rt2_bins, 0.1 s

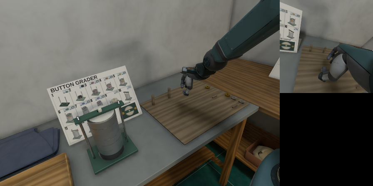R 494 -187 195, 25 19 -95, 66 -75 3, 19, tips 17 24 106, 17 71 108, 6 44 75. Base. Camera 177 376 586, 63 -58 -51, -72 -68 -11

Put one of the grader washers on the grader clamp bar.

0 121 110 123 128 129 119 204 128 128 128 128 128 128 128 128 128 128 128 128
